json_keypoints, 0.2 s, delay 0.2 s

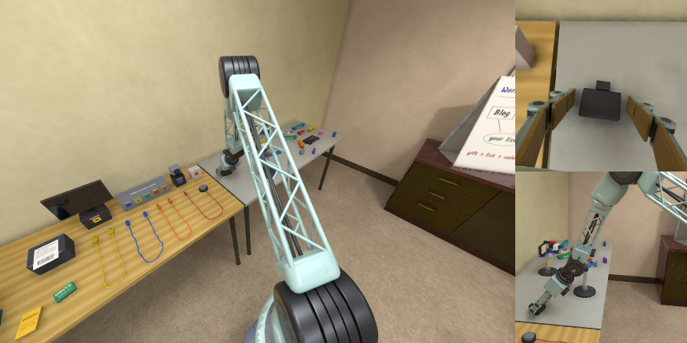R 950 -389 32, 60 -14 -79, -23 -97 0, 102. Camera 42 150 812, 57 -55 -61, -69 -72 0
{"arm": {"points": [877.8, -372.5, 126.7, 964.0, -329.9, 32.4, 935.8, -449.0, 32.1]}}

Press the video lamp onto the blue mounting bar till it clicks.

{"arm": {"points": [877.8, -372.5, 126.1, 959.2, -350.3, 31.7, 940.6, -428.6, 31.6]}}
